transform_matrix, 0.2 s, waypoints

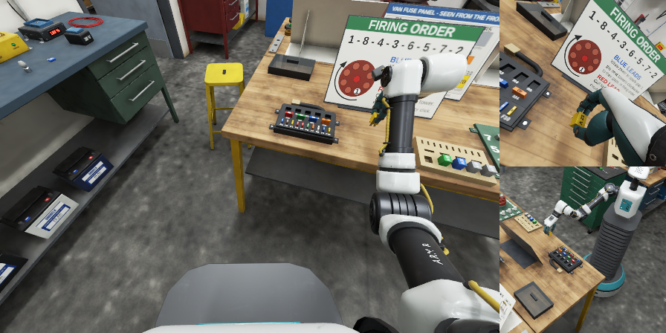R 601 -427 117, 0 1 -100, 94 -34 0, 23, tips 15 28 124, 24 66 125, 6 67 125, -10 43 56, -22 42 51. Base. Camera 102 -5 531, 59 -1 -81, -1 -100 0
matrix: 0.343 0.939 -0.001 0.601 0.939 -0.343 0.005 -0.427 0.005 -0.003 -1.000 0.117; gripper: 0.023; thumb: 0.015 0.028 0.124; index: 0.024 0.066 0.125; middle: 0.006 0.067 0.125; ring: -0.010 0.043 0.056; little: -0.022 0.042 0.051
base: 0.000 0.000 0.000

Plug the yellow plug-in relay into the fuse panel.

matrix: 0.328 0.945 -0.001 0.633 0.945 -0.328 0.004 -0.377 0.004 -0.002 -1.000 0.122; gripper: 0.009; thumb: 0.016 0.041 0.120; index: 0.023 0.060 0.124; middle: 0.006 0.062 0.123; ring: -0.010 0.042 0.056; little: -0.021 0.041 0.051
